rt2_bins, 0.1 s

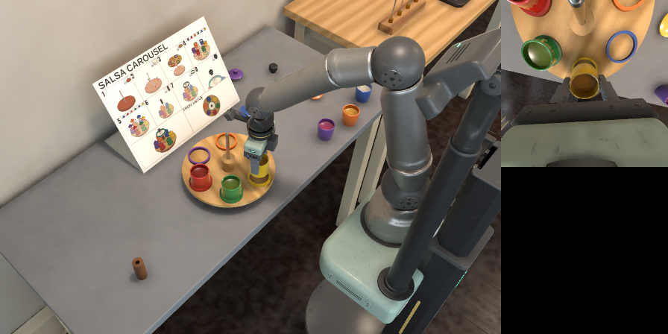R 398 135 118, 0 0 -100, 35 -94 0, 53. Base. Camera -180 816 1203, 42 -47 -78, -74 -67 0

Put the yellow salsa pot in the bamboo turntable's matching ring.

0 128 128 123 128 128 128 160 128 128 128
